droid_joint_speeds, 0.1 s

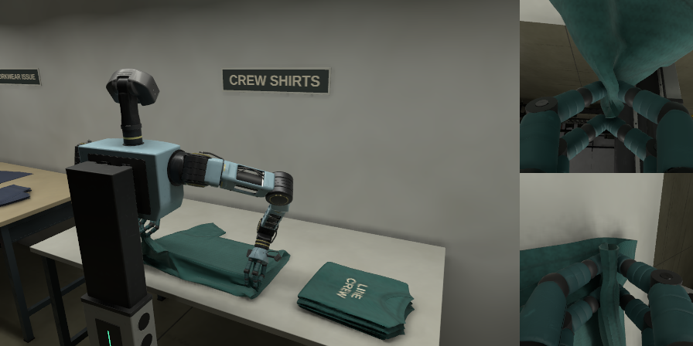R joints 65 60 -118 91 97 -74 -147, 227 -345 37, -64 1 -77, -77 7 64, 0, tips 18 -3 131, 19 9 132, -19 10 133, -19 -3 130. L joints 77 42 -113 119 -70 79 -18, 189 130 180, -70 1 -72, 2 -100 -3, 1, tips 19 10 129, 19 -6 128, -19 -5 128, -19 5 127. Torso joints 832. Base. Camera -895 -878 865, 87 39 -30, 40 -92 -2

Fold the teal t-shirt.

[0.00, 0.00, 0.00, 0.00, 0.00, 0.00, 0.00, 1.00, 0.000, 0.000, 0.000, 0.000, 0.000, 0.000, 0.000, 0.000, 0.000, 0.000, 0.000, 0.000, -0.07, 0.12, -0.11, 0.37, -0.21, -0.17, 0.26, 1.00, 0.000, 0.000, 0.000, 0.000, 0.000, 0.000, 0.000, 0.000, 0.000, 0.000, 0.000, 0.000, 0.000, 0.000, 0.000, 0.00]
